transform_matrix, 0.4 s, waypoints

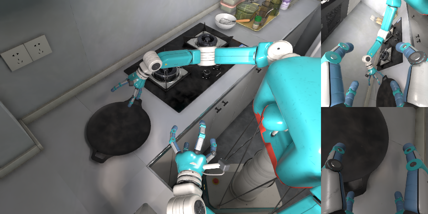R 716 -248 86, 61 21 -77, 31 -95 -2, 126, tips 0 -73 123, 72 0 123, 0 72 123, -72 0 123. L 463 131 330, -20 -98 -10, -95 22 -25, 102, tips 0 58 124, 57 0 124, 0 -57 124, -57 0 124. Camera 573 459 884, -2 -62 -79, -100 2 2
right matrix: 0.731 0.312 0.607 0.716 0.228 -0.950 0.214 -0.248 0.644 -0.018 -0.765 0.086; gripper: 0.126; thumb: 0.000 -0.073 0.123; index: 0.072 0.000 0.123; middle: 0.000 0.072 0.123; ring: -0.072 0.000 0.123
left matrix: -0.260 -0.945 -0.197 0.463 -0.043 0.215 -0.976 0.131 0.965 -0.245 -0.097 0.330; gripper: 0.102; thumb: 0.000 0.058 0.124; index: 0.057 0.000 0.124; middle: 0.000 -0.057 0.124; ring: -0.057 0.000 0.124

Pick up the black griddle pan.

right matrix: 0.755 0.311 0.577 0.730 0.236 -0.950 0.204 -0.242 0.612 -0.018 -0.791 0.056
left matrix: -0.056 -0.998 -0.007 0.472 -0.112 0.014 -0.994 0.160 0.992 -0.054 -0.113 0.327; gripper: 0.077; thumb: 0.000 0.048 0.124; index: 0.040 0.000 0.123; middle: 0.000 -0.040 0.123; ring: -0.040 0.000 0.123
